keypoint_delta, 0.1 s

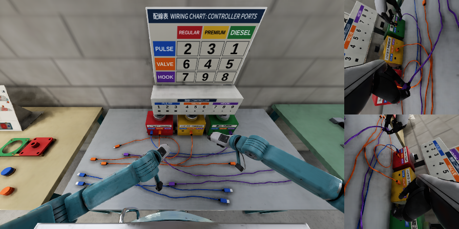R 230 548 326, 14 91 40, -82 -12 55, 16, tips 15 25 125, 15 69 125, 6 44 74. L -66 563 258, -32 91 28, -67 0 -74, 2, tips 15 -35 124, 16 -59 126, 7 -45 63. Base. Head 0 46. Camera 662, 0 72 69, 100 0 0

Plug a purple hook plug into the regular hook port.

R511504490510499492524500495t500500500i500500500m500500500 L503498521514501518513501507t503479492i504521492m500500500
